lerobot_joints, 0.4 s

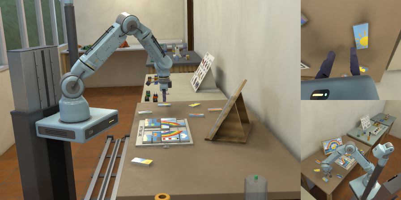R joints -42 42 18 102 -33 46 37, 364 417 58, 1 -2 -100, -39 92 -2, 41. Torso joints 540. Base. Camera 1148 -1311 532, -44 86 -25, 90 44 -4
{"j1.pos": -41.9, "j2.pos": 41.8, "j3.pos": 17.9, "j4.pos": 102.5, "j5.pos": -32.6, "j6.pos": 46.1, "j7.pos": 37.0, "grip.pos": 57, "t1.pos": 540.2, "forward.pos": 0.0, "left.pos": 0.0, "turn_left.pos": 0.0}

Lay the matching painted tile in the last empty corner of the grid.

{"j1.pos": -46.7, "j2.pos": 45.7, "j3.pos": 17.6, "j4.pos": 97.8, "j5.pos": -32.0, "j6.pos": 46.1, "j7.pos": 40.5, "grip.pos": 57, "t1.pos": 540.3, "forward.pos": 0.0, "left.pos": 0.0, "turn_left.pos": 0.0}
